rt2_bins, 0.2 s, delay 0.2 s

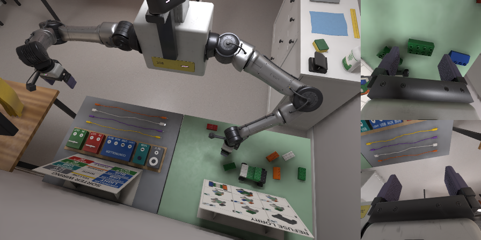R 315 -449 435, 0 0 -100, 0 -100 0, 94. L 332 340 65, 0 0 -100, -96 29 0, 84. Camera 689 230 1110, -40 -16 -90, -23 97 -7

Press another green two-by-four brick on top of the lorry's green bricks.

0 128 128 128 128 128 128 0 128 127 119 128 128 128 26
